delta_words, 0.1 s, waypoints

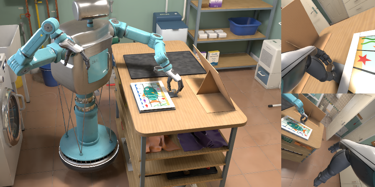R -303 687 1405, 0 100 0, 98 0 -20, 96, tips 15 -12 123, 21 106 124, 4 106 125. L 232 1010 1727, 0 100 -1, -92 0 40, 35, tips 15 -21 125, 24 -72 125, 7 -72 125. Base. Camera 1050, 1 52 86, 100 -2 0

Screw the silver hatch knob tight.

R near 1t500500500i500500500m500500500 L right 1 ccw 16 open 1t500500500i500500500m500500500 B501500500
